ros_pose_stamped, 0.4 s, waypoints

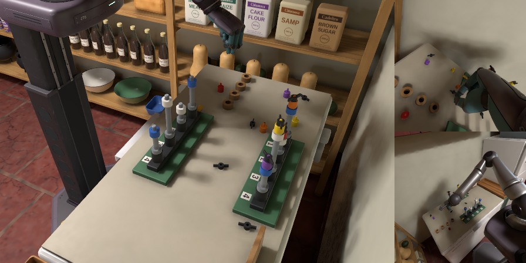R 495 218 225, 3 0 -100, 100 5 3, 0, tips 15 40 124, 17 51 125, 6 44 69, -9 40 62, -21 40 56. Base. Camera 870 -681 739, -36 66 -66, 88 48 0
pose: {position: {x: 0.4947, y: 0.2177, z: 0.2250}, orientation: {x: 0.688, y: 0.726, z: 0.011, w: 0.010}}
gripper: {position: 0.0000}
thumb: {thumb_x: 0.0148, thumb_y: 0.0404, thumb_z: 0.1241}
index: {index_x: 0.0166, index_y: 0.0515, index_z: 0.1253}
middle: {middle_x: 0.0063, middle_y: 0.0439, middle_z: 0.0693}
ring: {ring_x: -0.0095, ring_y: 0.0403, ring_z: 0.0617}
little: {little_x: -0.0215, little_y: 0.0398, little_z: 0.0559}
base: {forward: 0.0000, left: 0.0000, turn_left: 0.000}

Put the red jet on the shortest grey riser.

pose: {position: {x: 0.4761, y: 0.2383, z: 0.2226}, orientation: {x: 0.688, y: 0.725, z: 0.011, w: 0.010}}
gripper: {position: 0.0036}
thumb: {thumb_x: 0.0149, thumb_y: 0.0318, thumb_z: 0.1242}
index: {index_x: 0.0153, index_y: 0.0620, index_z: 0.1254}
middle: {middle_x: 0.0063, middle_y: 0.0438, middle_z: 0.0734}
ring: {ring_x: -0.0101, ring_y: 0.0414, ring_z: 0.0637}
little: {little_x: -0.0215, little_y: 0.0402, little_z: 0.0571}
base: {forward: -0.0001, left: 0.0000, turn_left: 0.000}
